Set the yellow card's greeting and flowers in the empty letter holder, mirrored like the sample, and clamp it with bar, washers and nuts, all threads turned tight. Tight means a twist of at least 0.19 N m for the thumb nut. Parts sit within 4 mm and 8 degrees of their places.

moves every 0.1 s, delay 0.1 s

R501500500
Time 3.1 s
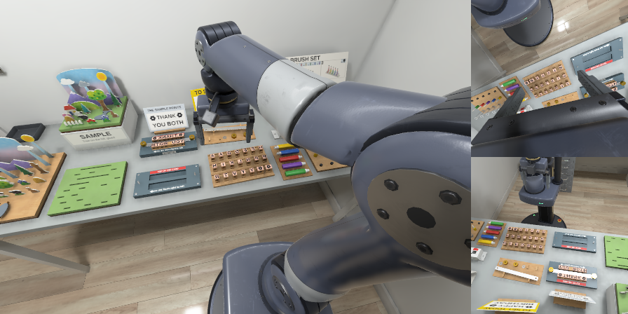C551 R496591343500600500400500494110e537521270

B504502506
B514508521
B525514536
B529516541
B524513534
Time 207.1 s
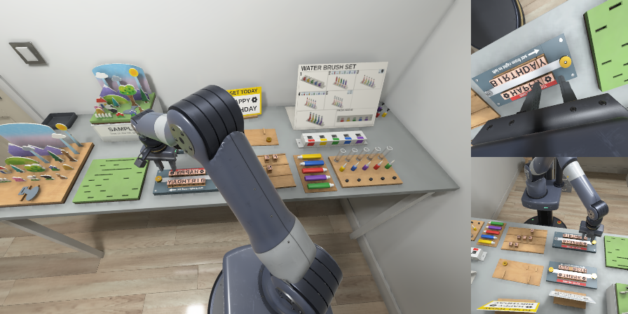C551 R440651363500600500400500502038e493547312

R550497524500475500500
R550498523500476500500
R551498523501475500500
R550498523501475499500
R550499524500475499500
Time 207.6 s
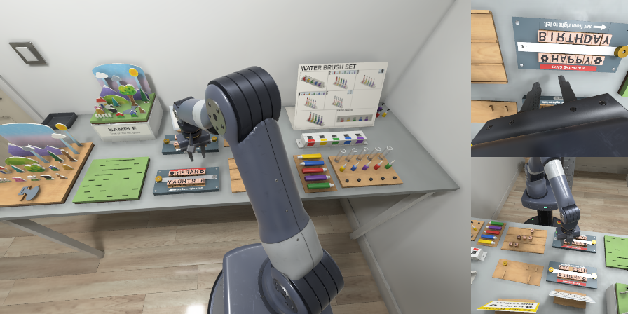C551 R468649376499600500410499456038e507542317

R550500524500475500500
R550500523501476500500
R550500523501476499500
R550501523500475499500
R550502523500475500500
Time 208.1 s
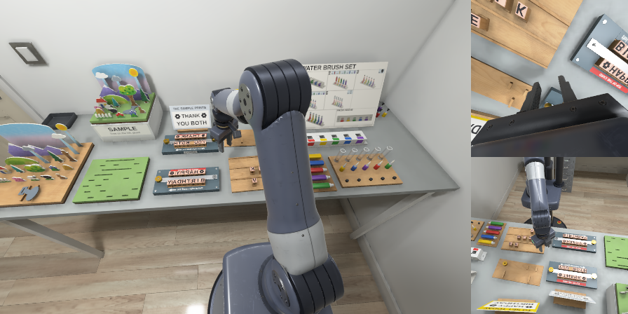C551 R495649389500600500439500421038e519542323

R550502523501475500500
R549502524501476500500
R550504524500475499500
R550505524501475499500
R549506523501476500500
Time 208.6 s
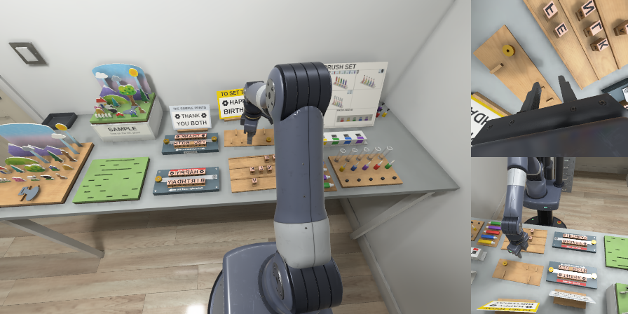C551 R522651402500600500481500402038e531547330

R545509520500478500500
R539512518500480499500
R525514512501487499500
R510513504501495500500
R502507500
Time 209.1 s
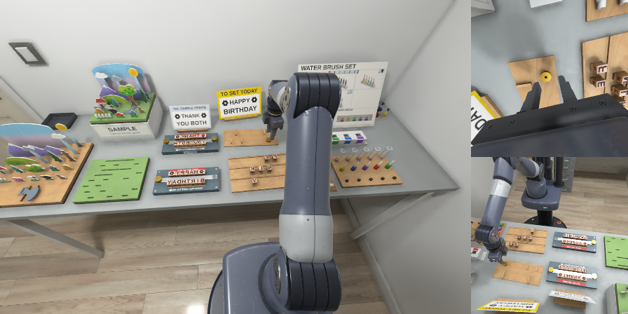C551 R544657412500600500519500402038e541556339

R500502499
hold
hold
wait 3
R499499499
hold
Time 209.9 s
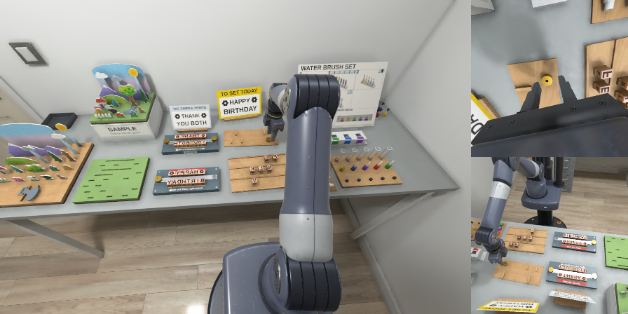C551 R545659413500600500519500402038e541557339

hold
hold
R499506502
R497513505500499500500
R497515504
R499511501
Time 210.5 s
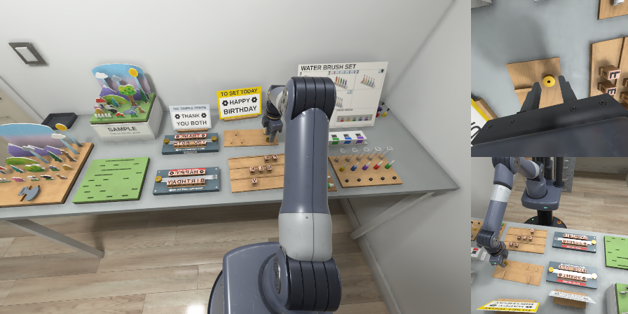C551 R544663414500600500520500402038e541559341

R500507499
R500504499
R500502499
hold
R500499499500500500462
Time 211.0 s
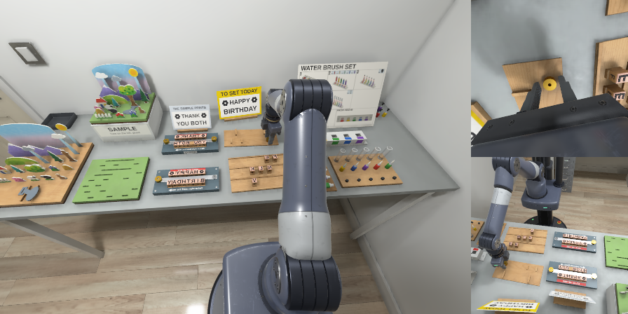C551 R543666414500600500520500402038e541561343

hold
hold
hold
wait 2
R500487499
R498475497500498500500
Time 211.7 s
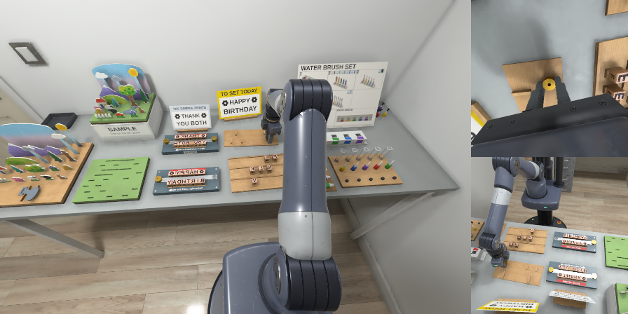C551 R543666414500600500520500402024e541561343

R489470488500491500500
R478473477500483500500
R469479470500477500500
R464486467500473500500
R462490464500471500500
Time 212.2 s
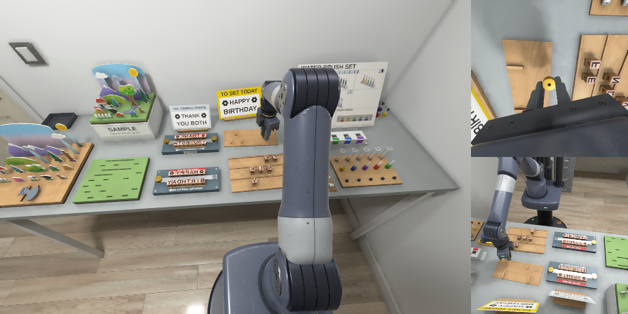C551 R534653406500600500542500409024e536550333

R462492464500471500500
R462493464500470500500
R462494464499470500500
R462495464499471501500
R462497464500471501500
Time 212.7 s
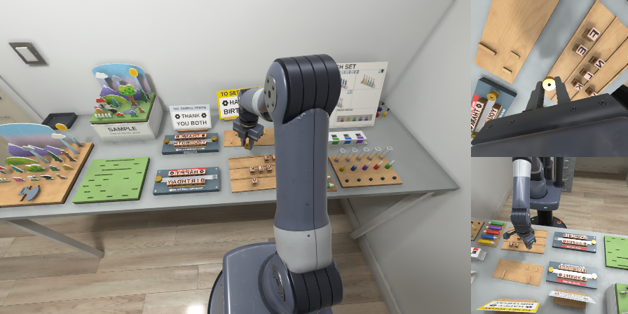C551 R513649387501600500584500446024e527539321

R463498464500471500500
R462499464500471500500
R462501464500471501500
R463505466499472501500
R471510472499477500500
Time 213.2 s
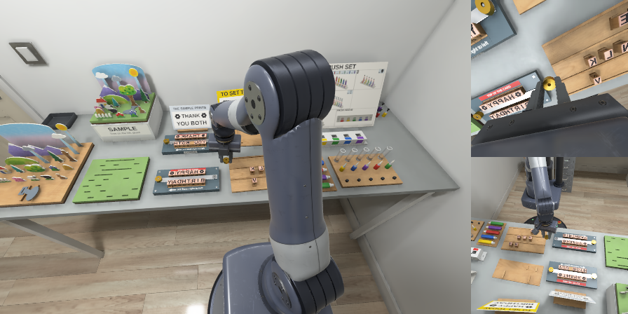C551 R492649368500600501600500499024e519534309

R479514480500483500500
R490514489500491501500
R497513496
R500507499500500500500
R501502500
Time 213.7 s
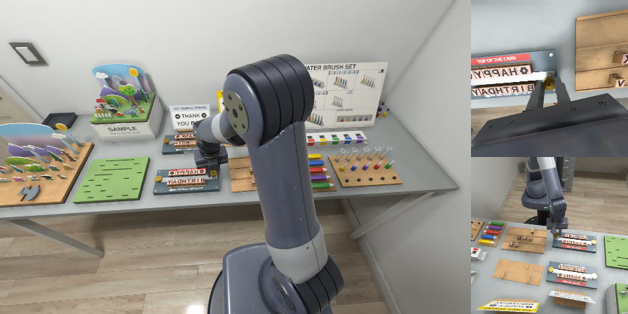C551 R481656359500600500597500525024e513535309

R501499500
hold
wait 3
R502499500
hold
hold
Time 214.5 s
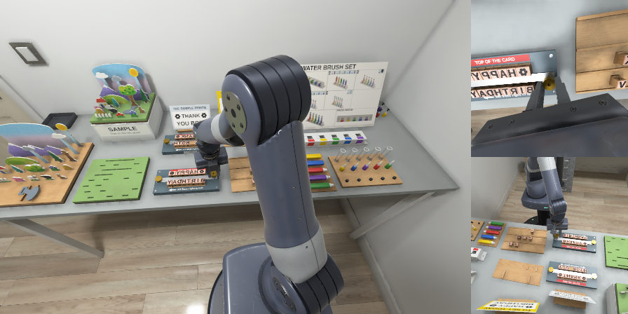C551 R482656359500600500597500525024e512536309

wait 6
R500500500
R500502501
R500503502
R501503501
R501502500
R501503499
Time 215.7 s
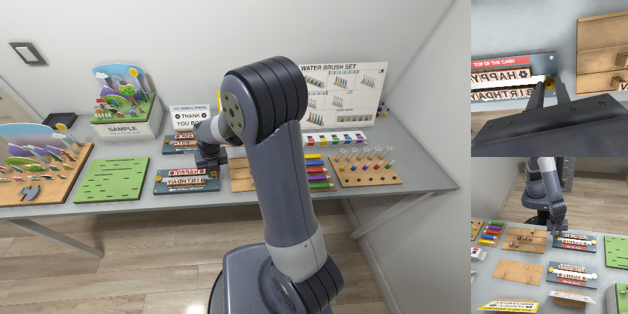C551 R481658360500600500597500525024e512537310

R501503499
R501503499
R501503500
R501503500
R500502500
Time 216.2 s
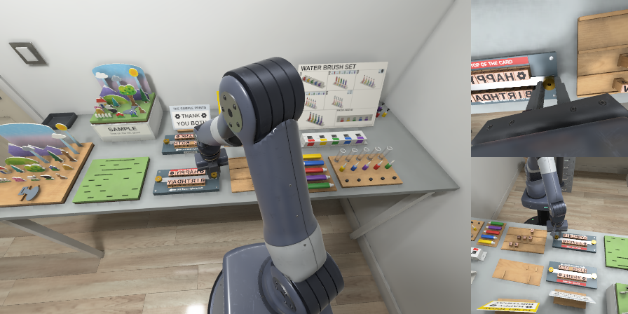C551 R481660360500600500597500525023e511537312

hold
hold
R500500500
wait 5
R500500499500524501500
R500500499500548501500
R499500500500558500500
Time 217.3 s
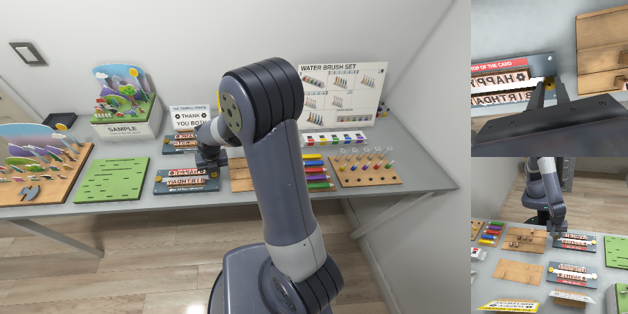C551 R481660360500600500599500512023e511537312

R499500500500558500500
R500499500500558501500
R500499500500559501500
R500499500500558500500
R500499500500558500500
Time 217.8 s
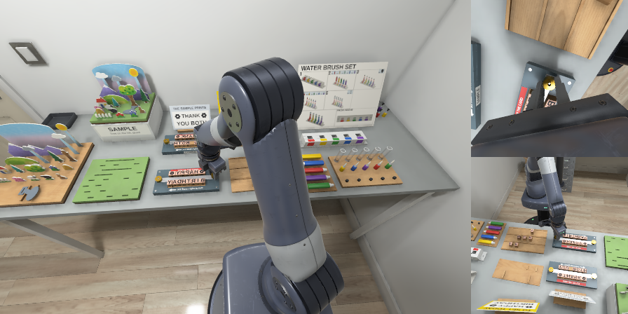C551 R481660360500600500556500417023e511537312

R500499500500558501500
R500500500500558501500
R500500500500557500500
R501500500500558500500
R501500500500558501500
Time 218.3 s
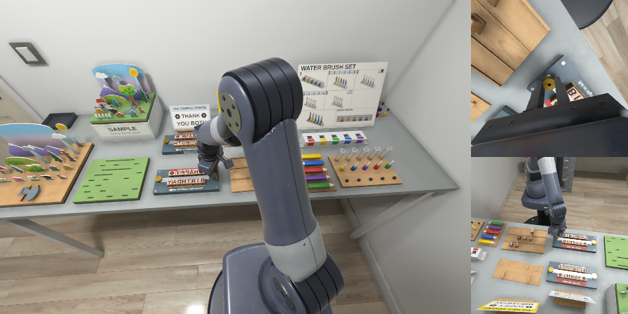C551 R481660360500600500452500412023e511538312

R501499500500559501500
R501499500500558500500
R501500499500558500500
R501500499500558501500
R501500499500558501500
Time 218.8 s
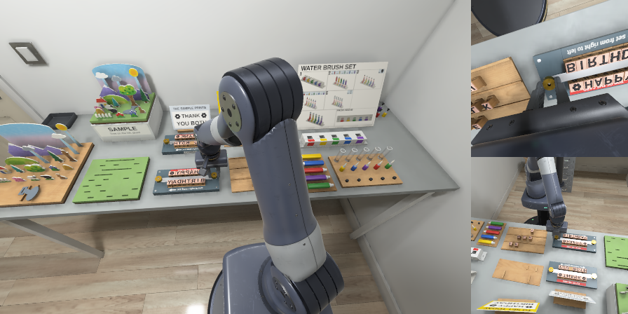C551 R481660361500600500400500502023e511538312

R501499499500558500500
R501499499500558500500
R500499499500558501500
R500499499500558501500
R500500499500559500500
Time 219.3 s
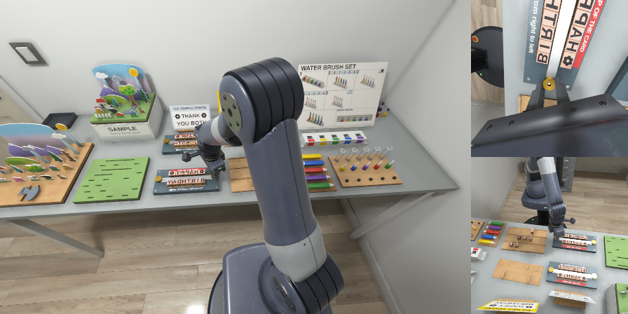C551 R482660360500600500455500590023e511538312

R500500499500558500500
R500499499500558501500
R500500499500550501510
R500500499500510500508
R500499500500466500500
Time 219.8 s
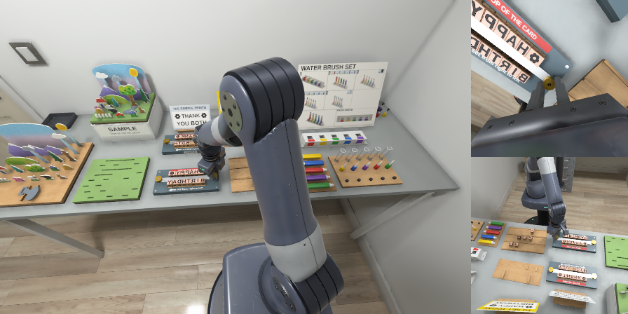C551 R482660360500600500556500583025e511537312

R500499500500446500500
R501499500500442500500
R501500500500442500500
R501499500500442500500
R500499499500442500500
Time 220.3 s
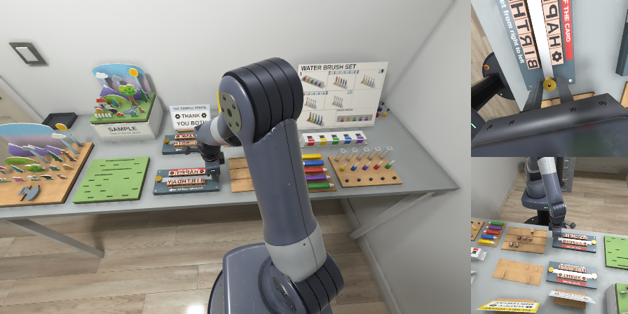C551 R481660360500600500472500596031e511538312

R500499499500442501500
R501500500500442500500
R501500500500443500500
R501499499500442500500
R501499499500442500500
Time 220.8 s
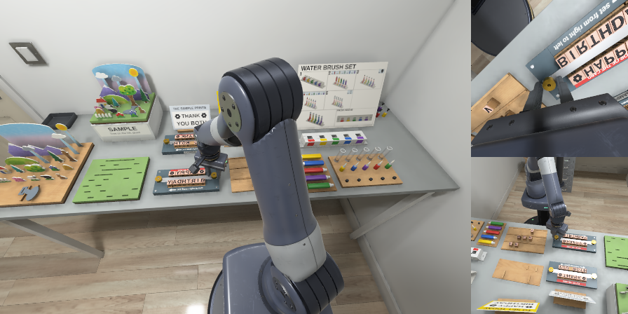C551 R481660360500600500402500519031e511538312

R501499499500442500500
R501500500500442500500
R501500500500442500500
R501499499500442500500
R501499499500442500500
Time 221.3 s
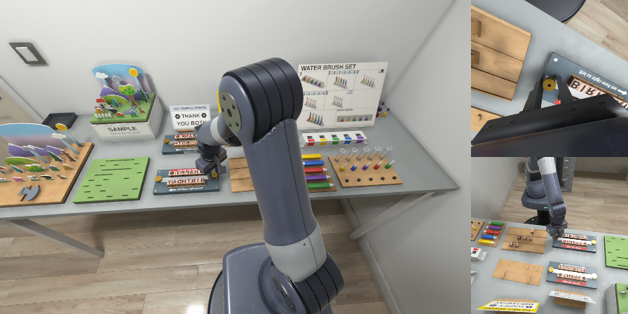C551 R481660360500600500439500421031e511538312

R501499499500443500500
R500500500500443500500
R500499500500441500500
R501499499500442500500
R501499499501442501500
